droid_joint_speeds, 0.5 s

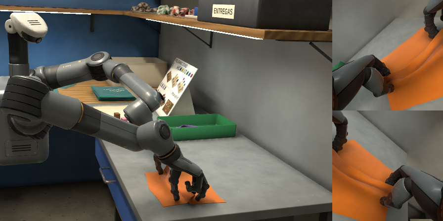R joints 54 123 -73 132 73 -33 48, 485 -430 17, 0 0 -100, 100 -9 0, 35, tips 16 21 124, 25 63 125, 6 81 124, -13 40 67. L joints 114 9 -92 69 -100 68 -96, 496 -237 17, -1 0 -100, -100 9 1, 26, tips 16 -28 124, 25 -61 125, 6 -79 124, -13 -40 67. Torso joints 459. Base. Camera 20 -1466 549, 34 91 -24, 94 -34 5

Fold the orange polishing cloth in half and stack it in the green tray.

[0.00, -0.03, 0.01, -0.02, 0.00, -0.02, 0.01, 0.70, 0.000, -0.009, 0.000, -0.001, -0.014, 0.001, 0.000, 0.000, 0.000, 0.000, 0.000, 0.000, -0.01, 0.01, 0.00, -0.01, 0.00, -0.01, -0.02, 0.83, 0.000, -0.005, 0.001, -0.003, 0.017, -0.001, 0.000, 0.000, 0.000, 0.000, 0.000, 0.000, 0.000, 0.000, 0.000, 0.000]
